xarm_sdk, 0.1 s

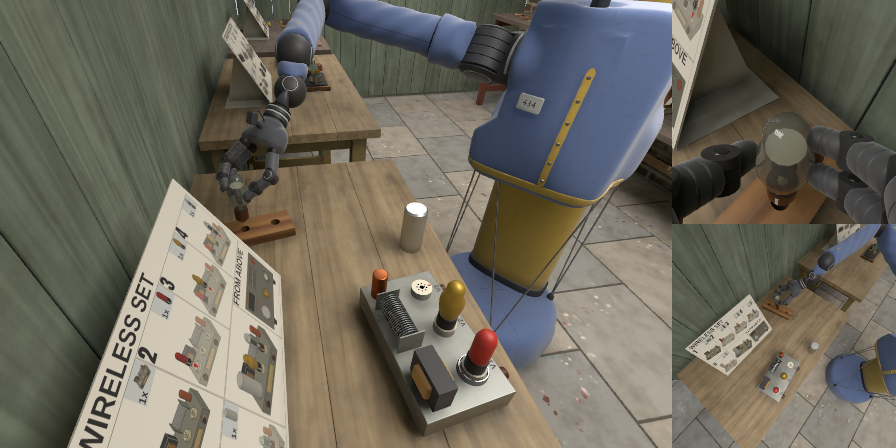R 865 -385 136, 78 19 -60, 24 -97 1, 35, tips 0 -30 176, 15 26 178, -15 29 178. Base. Camera 1180 239 568, -55 -55 -63, -71 71 0
arm.set_servo_cartesian([865.4, -384.9, 136.0, 179.4, -53.2, 14.4])
arm.set_gripper_position(196)
arm.move_thumb(0.0, -29.7, 176.0)
arm.move_index(15.2, 26.1, 177.6)
arm.move_middle(-15.2, 29.5, 177.6)
base.move(0.0, 0.0, 0.0)

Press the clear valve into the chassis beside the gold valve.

arm.set_servo_cartesian([865.8, -385.4, 136.5, 179.3, -53.2, 14.4])
arm.set_gripper_position(114)
arm.move_thumb(0.0, -8.7, 168.9)
arm.move_index(15.2, 10.1, 172.6)
arm.move_middle(-15.2, 10.9, 172.2)
